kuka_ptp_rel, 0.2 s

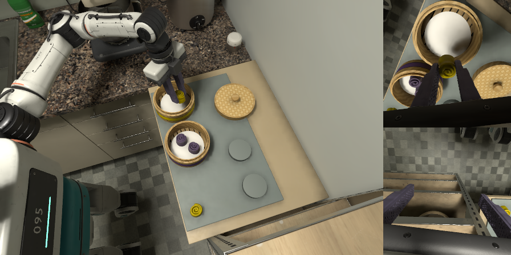R joints 124 59 -93 115 -62 105 -120, 358 -256 199, 0 0 -100, 0 100 0, 128. L joints 94 68 -76 101 98 -96 -10, 469 339 126, 15 -15 -98, 70 71 0, 31. Torso joints 357. Camera 459 -70 754, 4 41 -91, 98 -18 -3

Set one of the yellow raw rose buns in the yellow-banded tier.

L: PTP_REL {A1 -0.87, A2 1.56, A3 -0.03, A4 -0.19, A5 -0.25, A6 0.61, A7 -1.88}
L: GRIP(30.7)
